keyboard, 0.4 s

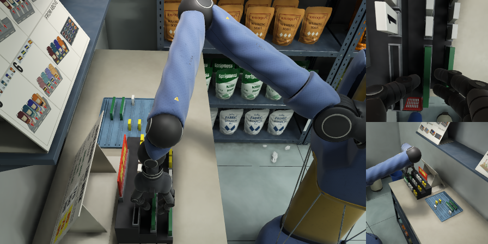R -53 905 533, 0 100 0, 100 0 1, 23, tips 0 -23 177, 15 22 178, -15 22 178. Base. Camera 1037, 3 70 71, 100 -5 0

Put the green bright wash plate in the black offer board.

> d6 r21 w57
